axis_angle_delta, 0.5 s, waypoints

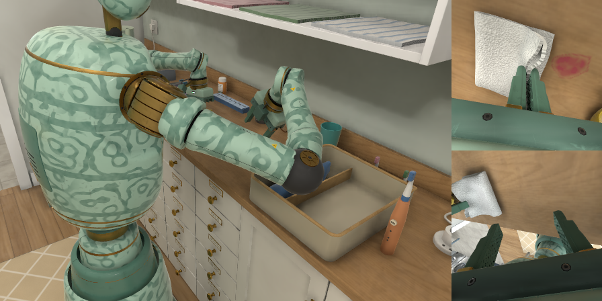R 439 -144 139, -1 53 -85, 3 -85 -53, 70. L 428 140 62, 1 -17 -99, -5 98 -17, 4. Base. Camera -200 -855 600, 52 70 -49, 81 -58 3

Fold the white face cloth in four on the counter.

right position: 0.0 0.0 0.0
left position: 0.3 -4.6 3.8; rotation: 0.99 0.05 0.13 6.4; gripper: 0.0
base: 0.0 0.0 0.0
